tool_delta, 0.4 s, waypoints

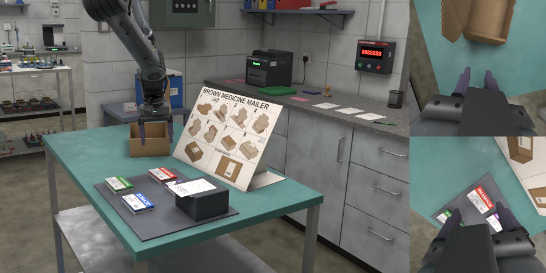R -155 423 1331, 5 100 6, 99 -6 11, 82. L -255 385 1887, 7 93 -37, -98 0 -18, 34. Base. Camera 560, 0 29 96, 100 -1 0

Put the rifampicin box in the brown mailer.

R477512519506496466501 L499501499499500502500 B500500500
